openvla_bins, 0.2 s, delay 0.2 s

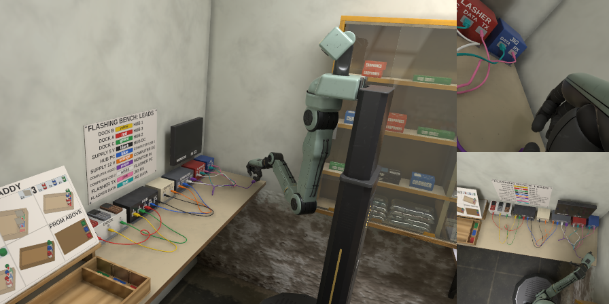R 145 151 2028, -13 79 60, -50 -58 65, 7, tips 22 37 128, 24 75 130, 8 52 88, -13 48 79. Base. Camera 817, 7 -95 -31

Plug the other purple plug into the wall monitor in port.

128 129 127 124 158 150 18 128 128 128 128 128 128 128 128 128 128 128 128 128 128 128
